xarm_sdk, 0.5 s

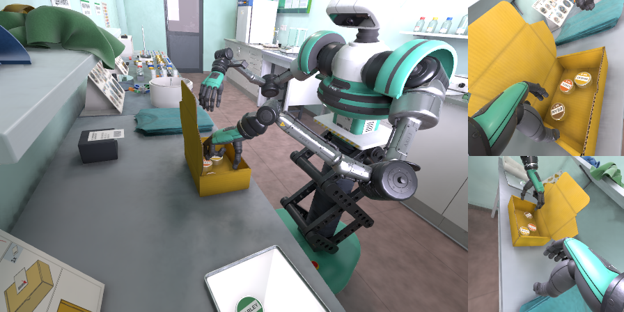R 489 -254 931, 5 7 -100, 61 78 9, 62, tips 15 8 124, 21 85 126, 4 85 125, -13 86 122, -27 88 109. L 549 80 874, 9 -6 -99, -75 65 -11, 73, tips 15 -3 124, 24 -91 125, 6 -91 125, -10 -40 66, -21 -39 59. Base. Camera 733 662 1244, -31 -81 -50, -95 32 7
right.set_servo_cartesian([488.7, -253.9, 931.3, 174.9, 0.0, 142.0])
right.set_gripper_position(550)
right.move_thumb(14.8, 8.2, 124.5)
right.move_index(21.3, 85.1, 125.9)
right.move_middle(4.5, 85.5, 125.4)
right.move_ring(-12.7, 85.9, 121.6)
right.move_little(-27.3, 87.8, 109.0)
left.set_servo_cartesian([549.2, 80.3, 874.2, -173.6, 0.6, -130.5])
left.set_gripper_position(643)
left.move_thumb(15.0, -3.2, 124.4)
left.move_index(24.0, -90.6, 125.4)
left.move_middle(6.5, -91.0, 124.8)
left.move_ring(-9.8, -40.3, 66.1)
left.move_little(-21.4, -39.0, 59.5)
base.move(0.0, 0.0, 0.0)

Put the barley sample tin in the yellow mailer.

right.set_servo_cartesian([488.7, -253.6, 931.3, 175.0, 0.0, 142.0])
right.set_gripper_position(551)
right.move_thumb(15.0, 8.7, 124.5)
right.move_index(21.2, 85.3, 125.9)
right.move_middle(4.5, 85.7, 125.4)
right.move_ring(-12.7, 86.1, 121.6)
right.move_little(-27.3, 87.9, 108.9)
left.set_servo_cartesian([530.5, 210.1, 915.4, -172.9, 0.4, -114.4])
left.set_gripper_position(644)
left.move_thumb(14.6, -3.0, 124.3)
left.move_index(24.0, -90.8, 125.4)
left.move_middle(6.5, -90.7, 124.8)
left.move_ring(-9.8, -40.4, 66.2)
left.move_little(-21.2, -39.0, 59.5)
base.move(0.0, 0.1, 0.0)
